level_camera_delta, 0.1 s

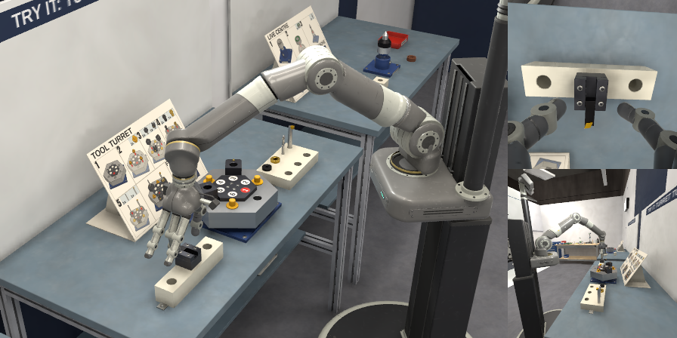R -178 1192 1562, -2 100 -3, -50 -3 -87, 67, tips 0 -46 176, 30 123 159, 0 43 178, -30 125 157. Base. Camera 2133, 0 53 85, 100 -1 0

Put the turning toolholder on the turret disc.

R500515500500500500499t500500500i500503498m500499500r500499501 B500500500
